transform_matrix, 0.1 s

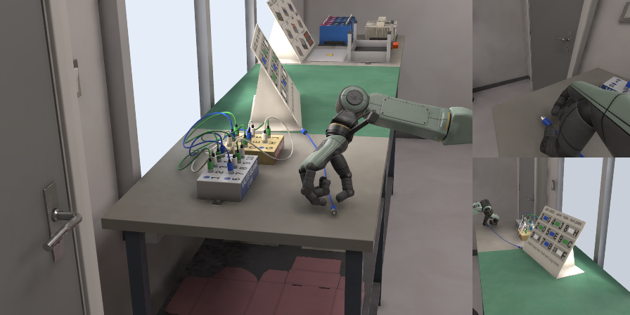R 415 204 15, -28 40 -87, 82 57 0, 13, tips 22 34 129, 23 79 131, 8 53 89, -13 49 79. Base. Camera 274 1637 673, 23 -91 -35, -97 -23 -4
matrix: -0.498 0.821 -0.280 0.415 0.718 0.571 0.399 0.204 0.487 -0.002 -0.873 0.015; gripper: 0.013; thumb: 0.022 0.034 0.129; index: 0.023 0.079 0.131; middle: 0.008 0.053 0.089; ring: -0.013 0.049 0.079
base: 0.000 0.000 0.000

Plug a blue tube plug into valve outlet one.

matrix: -0.497 0.824 -0.270 0.412 0.720 0.566 0.401 0.209 0.483 0.005 -0.875 0.003; gripper: 0.012; index: 0.023 0.078 0.131
